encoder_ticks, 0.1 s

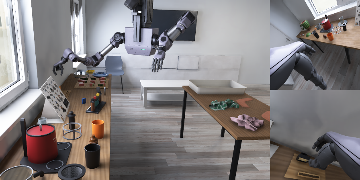R joints 19 40 87 6 -92 64, 492 -619 247, 0 1 -100, 32 -95 -1, 37, tips 15 21 124, 23 73 126, 5 73 125, -11 40 66, -27 38 59. L joints -25 133 126 52 -26 87, 517 347 406, 0 0 -100, -100 0 0, 96, tips 15 12 123, 26 -105 124, 5 -106 125, -16 -106 122, -40 -102 103. Torso joints 774. Base. Camera 2163 918 743, -88 -39 -28, -42 91 3
2270,2507,3042,2115,997,2773,37,15,21,124,23,73,126,5,73,125,-11,40,66,-27,38,59,1760,3558,3485,2637,1755,3043,96,15,12,123,26,-105,124,5,-106,125,-16,-106,122,-40,-102,103,774,0,0,2048

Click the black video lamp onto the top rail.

2220,2525,2980,2156,1148,2722,37,15,21,124,23,73,126,5,73,125,-11,40,66,-27,38,59,1760,3559,3485,2636,1755,3044,96,15,12,123,26,-105,124,5,-106,125,-16,-106,122,-40,-102,103,774,0,0,2048
